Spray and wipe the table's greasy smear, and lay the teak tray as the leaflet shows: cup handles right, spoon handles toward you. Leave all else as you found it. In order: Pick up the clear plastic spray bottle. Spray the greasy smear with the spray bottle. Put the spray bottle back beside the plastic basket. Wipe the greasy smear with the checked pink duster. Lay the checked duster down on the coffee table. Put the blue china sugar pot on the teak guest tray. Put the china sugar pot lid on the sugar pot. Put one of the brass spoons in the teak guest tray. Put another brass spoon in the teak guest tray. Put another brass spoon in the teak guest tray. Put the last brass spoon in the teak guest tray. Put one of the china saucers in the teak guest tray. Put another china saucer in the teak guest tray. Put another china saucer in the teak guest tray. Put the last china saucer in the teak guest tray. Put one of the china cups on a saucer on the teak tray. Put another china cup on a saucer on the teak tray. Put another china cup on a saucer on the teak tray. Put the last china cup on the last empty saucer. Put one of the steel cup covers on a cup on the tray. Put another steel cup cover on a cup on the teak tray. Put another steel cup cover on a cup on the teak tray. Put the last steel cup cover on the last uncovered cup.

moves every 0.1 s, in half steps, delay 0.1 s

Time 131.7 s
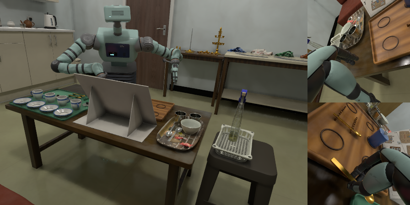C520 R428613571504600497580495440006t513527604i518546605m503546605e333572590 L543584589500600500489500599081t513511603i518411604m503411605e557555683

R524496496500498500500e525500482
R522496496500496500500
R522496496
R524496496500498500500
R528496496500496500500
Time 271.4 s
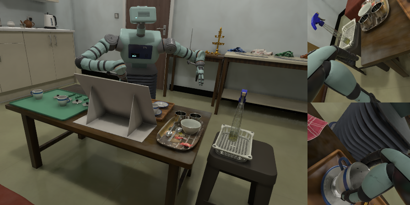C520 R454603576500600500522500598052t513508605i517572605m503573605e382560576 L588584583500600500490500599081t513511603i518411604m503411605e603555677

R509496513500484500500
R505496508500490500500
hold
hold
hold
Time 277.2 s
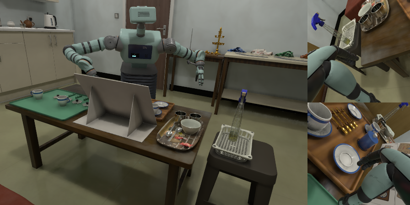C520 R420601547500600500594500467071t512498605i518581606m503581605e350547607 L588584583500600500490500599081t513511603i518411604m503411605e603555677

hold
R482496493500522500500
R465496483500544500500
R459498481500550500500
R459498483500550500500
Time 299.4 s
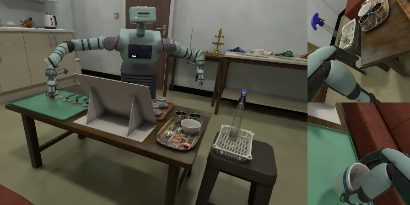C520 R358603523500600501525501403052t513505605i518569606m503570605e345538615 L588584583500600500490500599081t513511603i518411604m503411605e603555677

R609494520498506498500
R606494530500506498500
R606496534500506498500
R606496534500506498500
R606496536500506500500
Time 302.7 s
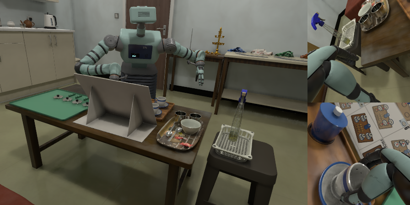C520 R445610544498600500509500400052t513505605i518569606m503570605e373574594 L588584583500600500490500599081t513511603i518411604m503411605e603555677

R500502502
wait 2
Rt501507500i499496500
Rt500502500i500499500m500499500
Rt500499500i500501500m500501500
Rt500499500i500501500
Rt500498500i500502500m500502500
Rt500498500i500503500m500503500
Rt500494500i500507500m500507500
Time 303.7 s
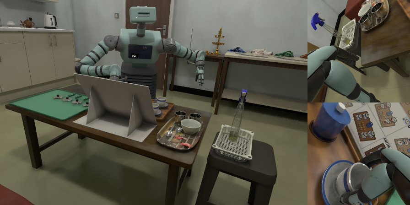C520 R445612544498600500509500400055t513503605i517571605m504572605e374575594 L588584583500600500490500599081t513511603i518411604m503411605e603555677

Rt500494500i500509500m500508500
Rt500497500
Rt500499500
R498494502
R498478502
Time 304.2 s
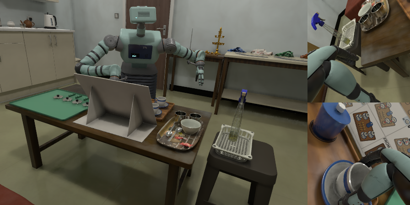C520 R445612544498600500509500400070t513498605i518580605m504580605e374575594 L588584583500600500490500599081t513511603i518411604m503411605e603555677

R496460502
R486454503500504500500
R472458506500510498500
R447474508500518498500
R425488511502526500500
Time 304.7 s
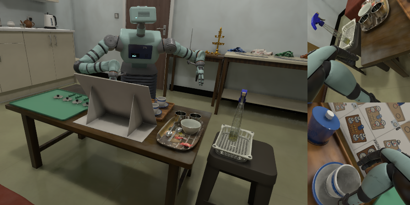C520 R442604544499600500505500400071t513497605i518580605m504581605e371571593 L588584583500600500490500599081t513511603i518411604m503411605e603555677

R409496516502532500500e445466538
R401498517500534500500
R397498517500534502500
R397498517500536502500
R395498517500536500500
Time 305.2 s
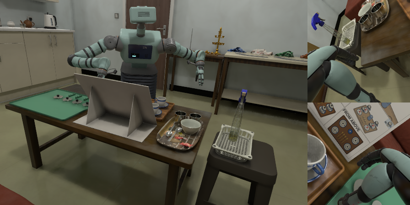C520 R417602548500600501477501403071t513497605i518580605m504581605e356561605 L588584583500600500490500599081t513511603i518411604m503411605e603555677

R395498517500536500500
R395498517500536502500
R395498517500536502500
R395498517500536502500
R396498519500536502500
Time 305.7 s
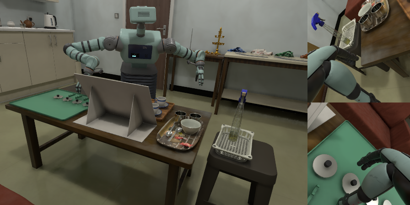C520 R389602553500600501446501416071t513497605i518580605m504581605e344543620 L588584583500600500490500599081t513511603i518411604m503411605e603555677

R401498517498536500500
R405498515498534502500
R421502514500526502500
R443510512500520502500
R467518508500512502500e500506502
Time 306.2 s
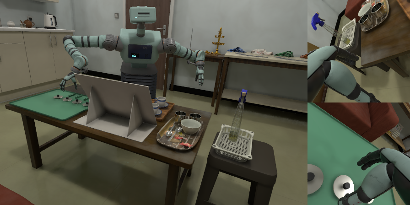C520 R364603557501600500423500436071t513497605i518580605m504581605e341531630 L588584583500600500490500599081t513511603i518411604m503411605e603555677

R486520503
R494510502
R498502502
R500498504
hold
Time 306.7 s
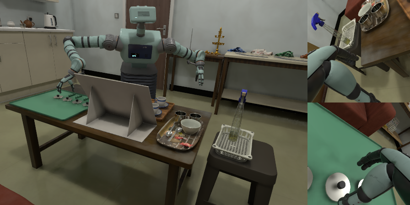C520 R359607557500600500420500440071t513497605i518580605m504581605e341533630 L588584583500600500490500599081t513511603i518411604m503411605e603555677

R500498502t500502500i500497500m500497500
R500514502t500508500i500491500m500491500
R498530502t500511500i500488500m500488500
R498540500t500511500i500488500m500488500
R500540500t500510500i500490500m500489500
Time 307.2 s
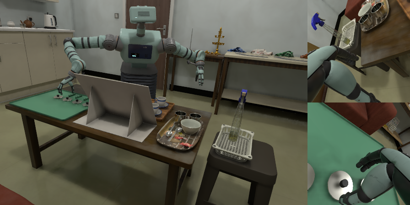C520 R359611558500600500420500440056t513504605i518572605m504573605e342536630 L588584583500600500490500599081t513511603i518411604m503411605e603555677

R500532502t500509500i500495500m500495500
R502520502t500503500i500496500m500496500
R502508502t500503500
R500500502i500498500
Rt500507499i500495500m500498500
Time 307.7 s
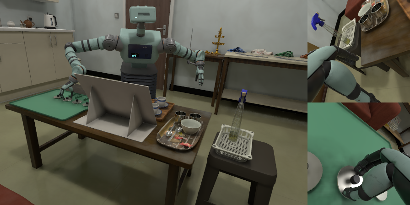C520 R359619557500600500420500440035t513514605i517562605m504562605e343544630 L588584583500600500490500599081t513511603i518411604m503411605e603555677

Rt500509498i500495499m500497499
Rt500502500i500498500m500498500
Rt500503500i500496500m500496500
Rt500502501m500496501
Rt500503500i500496500m500496500
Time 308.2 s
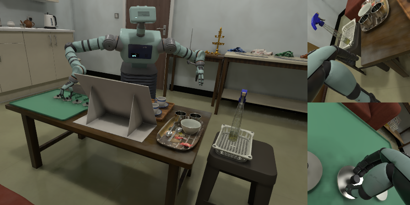C520 R359619557500600500420500440025t513520604i517557605m504559605e343544630 L588584583500600500490500599081t513511603i518411604m503411605e603555677

Rt500504500i500496500m500495500
Rt500504500i500496500m500495500
Rt500504500i500496500m500495500
Rt500504500i500495500m500495500
Rt500504500i500498500m500495500
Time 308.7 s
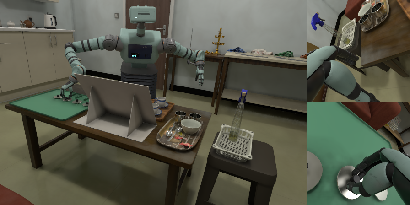C520 R359619557500600500420500440013t513526604i517551605m504552605e343544630 L588584583500600500490500599081t513511603i518411604m503411605e603555677

Rt500501500m500499500
Rt500507498i500496499m500499499
Rt501513496i500492497m500497498
R500494502t501516494i499490496m500495497
R498478502
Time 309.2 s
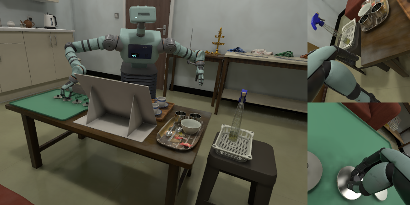C520 R359619557500600500420500440010t513528604i518549605m504550605e343544630 L588584583500600500490500599081t513511603i518411604m503411605e603555677

R498456502t501516494i499490496m500493497e495458492
R502434500t501515495i500489496
R510420499
R526424498500494500500
R544438495500488500500
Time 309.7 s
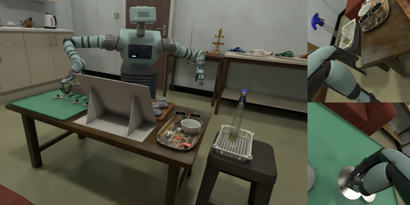C520 R360606557500600500420500440008t513528604i518548605m503549605e341531629 L588584583500600500490500599081t513511603i518411604m503411605e603555677

R567460491500482500500
R585480488502476498500
R593488489502474498500e514514443 Le502498496
R599492489500474500500
R603496485498472498500
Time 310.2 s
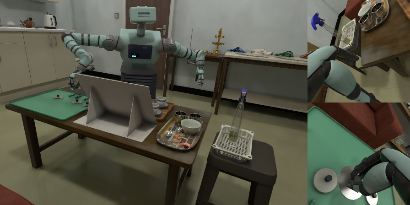C520 R379597554500600500432500427007t513529604i518547605m503549605e344526619 L588584583500600500490500599081t513511603i518411604m503411605e603554677

R605498485500472498500
R605498485500472500500
R605496485500472498500
R603496485500472498500
R601498487498472498500
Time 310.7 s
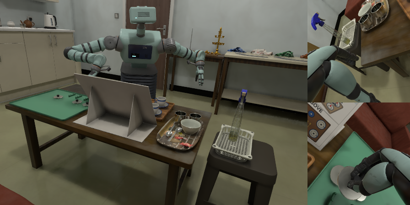C520 R408597550499600500453500412007t513529604i518547605m503549605e352552605 L588584583500600500490500599081t513511603i518411604m503411605e603554677

R601498487498472498500
R599496487500474498500
R591496488500476498500
R579496492500478498500
R557496494500484500500
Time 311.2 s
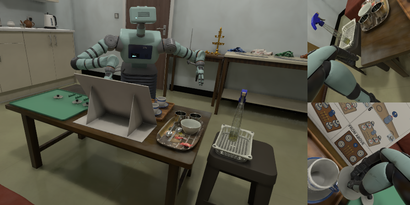C520 R435597545500600500477500403007t513529604i518547605m503549605e370566590 L588584583500600500490500599081t513511603i518411604m503411605e603554677

R534496496500490500500
R514498499
hold
R498496502498500498500
hold
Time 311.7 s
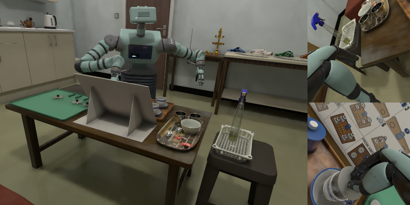C520 R444597544499600500485500401007t513529604i518547605m503549605e377569586 L588584583500600500490500599081t513511603i518411604m503411605e603554677

hold
R502510502500500502500
R504522504
R502524504498500502500
R500520502
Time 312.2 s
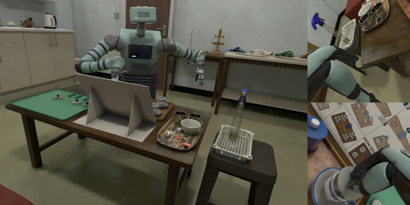C520 R445600544499600500485500401007t513529604i518547605m503549605e377570586 L588584583500600500490500599081t513511603i518411604m503411605e603554677

R500516502
R500512502
hold
hold
R498498502
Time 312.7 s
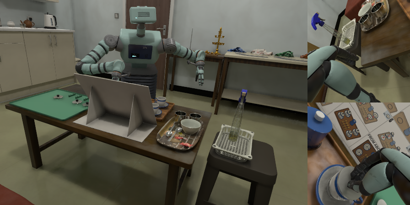C520 R445604544498600499485499401007t513529604i518547605m503549605e377572588 L588584583500600500490500599081t513511603i518411604m503411605e603554677

hold
Rt500512496i499494498m501494498
Rt500504499i500498499m500498499
Rt500499500i500501500m500501500
Rt500499500i500501500m500501500
Rt500498500i500501500m500502500
Rt500497500i500502500m500502500
Rt500494500i500507500m500506500
Rt500488500i499513500m500511500
Rt500487500i499510500m501510500
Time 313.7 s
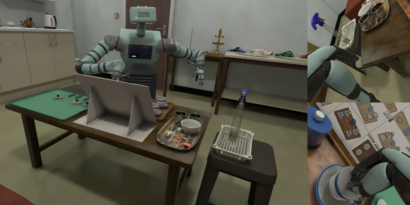C520 R445604544498600499485499401015t513525604i519552605m503553605e377572588 L588584583500600500490500599081t513511603i518411604m503411605e603554677

Rt500488500
Rt500492500m501502500
hold
R498496500t500501500m500499500
R496482500t500508500i500497500m500498500
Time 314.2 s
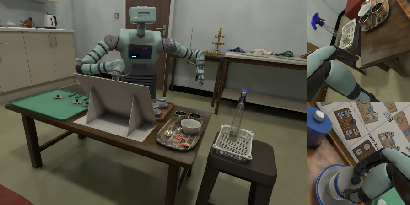C520 R445604544498600499485499401039t513511604i518561605m504563605e377572588 L588584583500600500490500599081t513511603i518411604m503411605e603554677

R490470501t501515499i500493499m500496499
R474476500t501519497i500490498m500495499
R452486497t499500500i500502500m500501500
R424494495t499493501i500507501
R406496491500500498500
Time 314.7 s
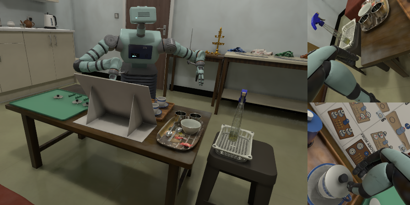C520 R439600544498600499485499401018t513526603i518554604m504559605e372568590 L588584583500600500490500599081t513511603i518411604m503411605e603554677

R398496491
R394496490e428424555
R396498491502500500500
R406500491
R428510493
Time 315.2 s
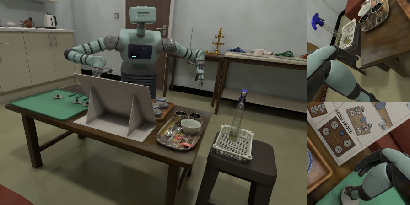C520 R412600541499600500486500401032t512517604i518562605m504561605e351550605 L588584583500600500490500599081t513511603i518411604m503411605e603555677

R450522496
R472528500500502498500
R488526501
R496514502
R500502500
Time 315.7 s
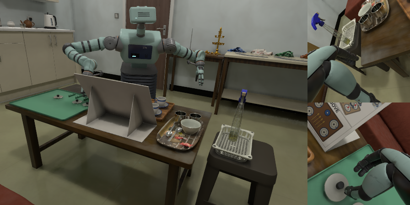C520 R399606540500600500485500401032t512517604i518562605m504562605e347544611 L588584583500600500490500599081t513511603i518411604m503411605e603555677

hold
hold
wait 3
R502496502
hold
hold
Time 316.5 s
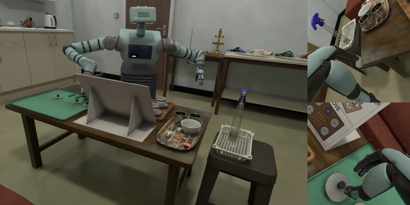C520 R400607540500600500485500401032t512517604i518562605m504562605e348545611 L588584583500600500490500599081t513511603i518411604m503411605e603554677

hold
R500516502
R500534502
R500540502
R500540502
R500532502
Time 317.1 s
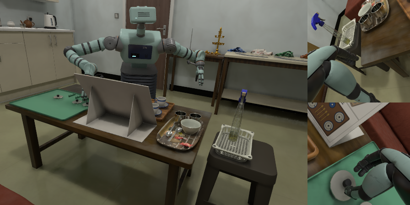C520 R400613540500600500485500401032t512517604i518562605m504562605e349550612 L588584583500600500490500599081t513511603i518411604m503411605e603555677

R500522502
hold
hold
hold
R500498502t500505500i500496500m500495500
hold
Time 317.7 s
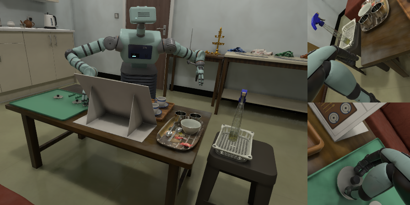C520 R400619540500600500485500401032t512517604i518562605m504562605e350555612 L588584583500600500490500599081t513511603i518411604m503411605e603554677

Rt500505500i500495500m500495500
Rt500504500i500496500m500495500
Rt500504500i500496500m500495500
Ri500495500m500495500
Rt500503500i500495500m500495500
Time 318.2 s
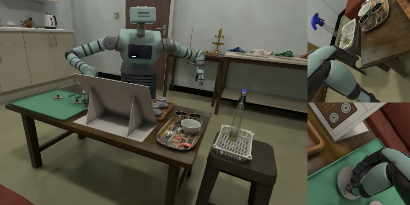C520 R400619540500600500485500401018t513524604i518555605m504554605e350555612 L588584583500600500490500599081t513511603i518411604m503411605e603554677

Rt500504500i500495500m500495500
Rt500504500i500495500m500495500
Rt500499500i500495500m500500499
Rm500501499
Rt500508498i500497499m500497499
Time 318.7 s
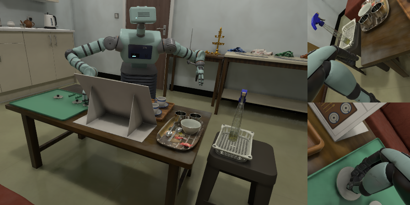C520 R400619540500600500485500401011t513525605i518549606m504549606e350555612 L588584583500600500490500599081t513511603i518411604m503411605e603554677

Rt501515495i500495497m500494498
Rt501512497i500497498m500495499
R498486502t501512497i499495498m500495498
R498468502i499494498m500494498
R500444500
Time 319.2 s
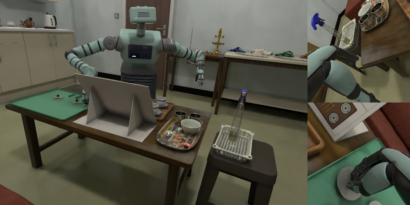C520 R400618540500600500485500401008t513528604i518548605m503550606e350554612 L588584583500600500490500599081t513511603i518411604m503411605e603555677

R502422500
R510412499t500511496m501493497
R526416498t500513495i499493497
R547432493500498500500t501515495i499492497m501492496
R567454487
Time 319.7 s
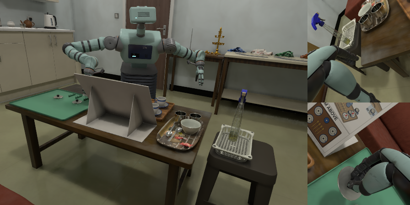C520 R403599540500600500485500401008t513528604i518547605m503549606e348542609 L588584583500600500490500599081t513511603i518411604m503411605e603554677

R585474484500498500500t500513495i500493497
R597486483500496500500t500515495i500492497
R601494483500494500500
R603496483500492500500
R603496483500490500500
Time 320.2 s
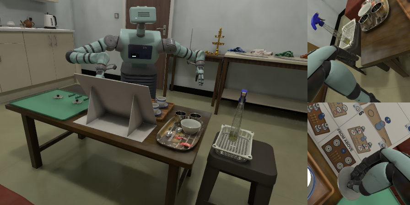C520 R426593535500600500488500401007t513528604i518547605m503549606e362556592 L588584583500600500490500599081t513511603i518411604m503411605e603554677

R603496483498490498500
R601496485498490498500
R601496485500488498500
R601496483500484498500
R599498483498484498500
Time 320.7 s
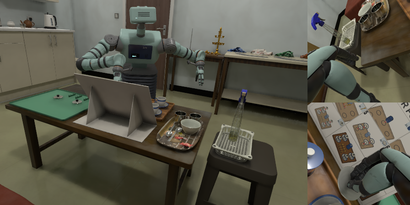C520 R455592530500600501498501400007t513529604i518547605m503549606e386564576 L588584583500600500490500599081t513511603i518411604m503411605e603554677

R599498483498484498500m501491495e582498472
R601496483498482498500
R599496483498478498500
R599498483498478498500
R597496483498478498500
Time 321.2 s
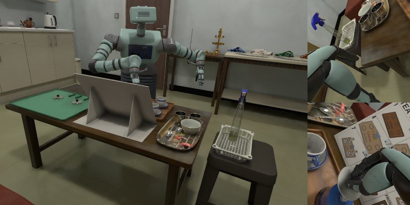C520 R483593524499600500515500401007t513528604i518546605m504549605e409563568 L588584583500600500490500599081t513511603i518411604m503411605e603554677

R593496483500476498500
R579500486500478498500
R561504488498484498500
R539512493498490496500
R516520497498494496500
